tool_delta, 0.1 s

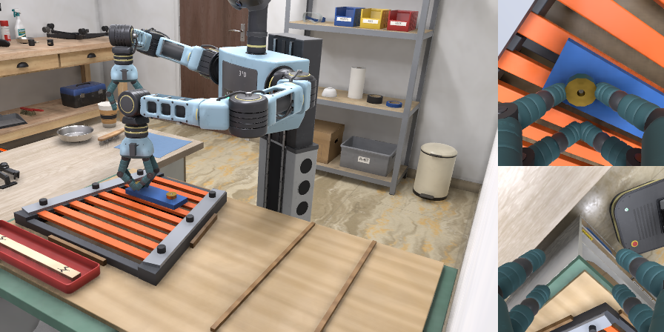R -391 390 1452, 0 100 0, 97 0 26, 60, tips 19 -38 131, 19 38 131, -19 37 131, -19 -38 131. L -277 513 1095, 0 99 -10, 100 0 -2, 20, tips 20 18 129, 19 -18 131, -19 -5 125, -19 5 126. Base. Camera 587, 2 38 93, 100 -4 0

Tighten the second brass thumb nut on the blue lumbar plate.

R500500500t500500500i500500501m500500500r500500500 L501502499498500483501t500502500i500498500m500498500r500502500 B500500500
